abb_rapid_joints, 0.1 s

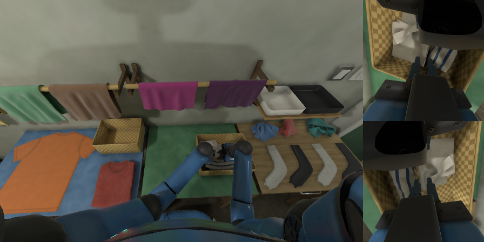R joints 15 -5 111 16 -91 -104, 453 -255 843, 29 21 -93, 96 -1 30, 20. L joints -48 17 83 -4 -79 -44, 453 -172 842, 29 -21 -93, -96 1 -30, 20. Torso joints 705. Base. Head -3 52. Camera 106 -4 1624, 62 -3 -78, -5 -100 0
T_ROB_R: MoveAbsJ [15.4,-5.4,110.6,16.0,-91.5,-104.5], vmax, fine, tool0;
T_ROB_R: g_MoveTo 19.8;
T_ROB_L: MoveAbsJ [-47.8,16.8,83.2,-4.1,-79.4,-44.4], vmax, fine, tool0;
T_ROB_L: g_MoveTo 19.7;
Set_torso [704.7];
Set_base [0.0,0.0,0.0];
Set_head [-3.0,51.6];

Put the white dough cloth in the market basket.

T_ROB_R: MoveAbsJ [15.7,-6.3,112.3,16.1,-92.4,-104.5], vmax, fine, tool0;
T_ROB_L: MoveAbsJ [-48.5,15.9,85.2,-4.3,-80.7,-43.8], vmax, fine, tool0;
Set_base [0.1,0.0,0.0];
